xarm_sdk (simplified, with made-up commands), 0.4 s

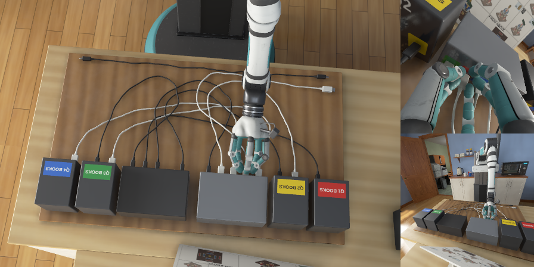R 726 141 72, 90 -3 -45, -17 -94 -28, 21, tips 0 -18 146, 17 -5 146, 10 14 147, -9 17 147, -18 -8 147. Base. Camera 1075 31 1412, -31 -2 -95, -7 100 0
arm.set_servo_cartesian([725.6, 141.1, 71.9, -147.6, -58.2, -38.5])
arm.set_gripper_position(111)
arm.move_thumb(0.0, -17.8, 146.5)
arm.move_index(16.8, -5.3, 146.3)
arm.move_middle(10.4, 14.4, 146.9)
arm.move_ring(-9.2, 17.3, 147.0)
arm.move_little(-18.0, -8.3, 147.2)
base.move(0.0, 0.0, 0.0)

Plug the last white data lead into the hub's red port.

arm.set_servo_cartesian([736.4, 141.3, 76.2, -146.2, -58.9, -39.8])
arm.set_gripper_position(118)
arm.move_thumb(0.0, -17.9, 147.2)
arm.move_index(17.0, -5.3, 146.2)
arm.move_middle(10.7, 14.6, 147.1)
arm.move_ring(-14.1, -22.8, 126.0)
arm.move_little(3.1, 25.6, 124.2)
base.move(0.1, 0.0, 0.0)
